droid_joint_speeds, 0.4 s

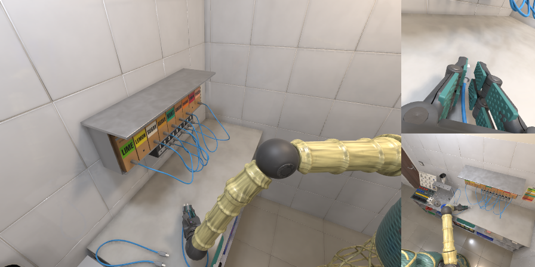R joints 102 -13 6 75 -85 -71 -29, 878 -226 47, 30 -88 -38, -95 -32 1, 14. Torso joints 781. Base. Camera 740 319 919, 10 -81 -57, -99 -10 -2

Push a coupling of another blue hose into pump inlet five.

[-0.03, -0.02, 0.01, -0.03, 0.05, -0.04, 0.01, 0.87, 0.000, 0.000, 0.000, 0.000]
